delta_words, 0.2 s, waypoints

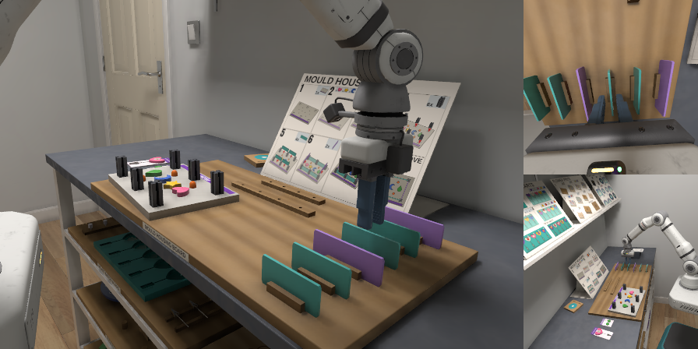R 165 222 534, 1 100 -1, 75 0 66, 20. Camera 305, 1 29 96, 100 -2 0

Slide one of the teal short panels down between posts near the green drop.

R right 2 down 26 near 2 tipaway 0 close 4
